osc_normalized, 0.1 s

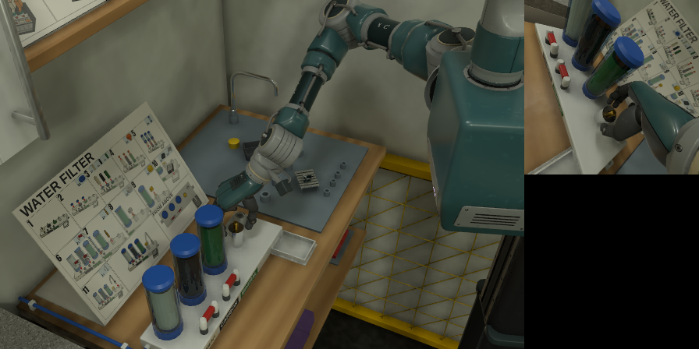R 461 -155 85, 1 0 -100, 94 35 1, 42, tips 15 19 124, 24 75 126, 6 75 125, -10 40 66, -21 39 60. Base. Camera 282 708 962, 10 -76 -64, -99 -12 -2

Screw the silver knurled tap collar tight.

[0.001, -0.004, -0.002, -0.003, 0.007, -0.013, 0.27, 0.000, 0.016, 0.000, 0.000, -0.019, 0.000, 0.000, -0.012, 0.000, 0.000, 0.000, 0.000, 0.000, 0.000, 0.000, 0.000, 0.000, 0.000]
